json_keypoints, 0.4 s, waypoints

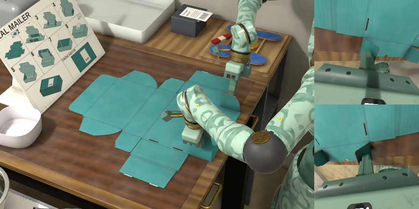R 392 26 61, 5 30 -95, -11 -95 -31, 0. L 426 280 60, -4 -30 -95, -11 -95 30, 0. Base. Camera 168 1358 1101, 26 -73 -63, -94 -33 -1
{"right": {"points": [386.3, -9.9, 174.7, 393.1, 35.9, 63.6, 390.9, 17.0, 57.4]}, "left": {"points": [430.9, 315.1, 174.3, 424.4, 270.1, 62.8, 426.7, 289.0, 56.8]}, "base": [0.0, 0.0, 0.000]}

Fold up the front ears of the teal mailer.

{"right": {"points": [391.7, 25.2, 153.9, 396.7, 63.0, 39.6, 394.3, 43.7, 34.9]}, "left": {"points": [425.8, 279.0, 152.7, 420.1, 242.7, 38.0, 422.4, 262.1, 33.5]}, "base": [0.1, 0.1, 0.000]}
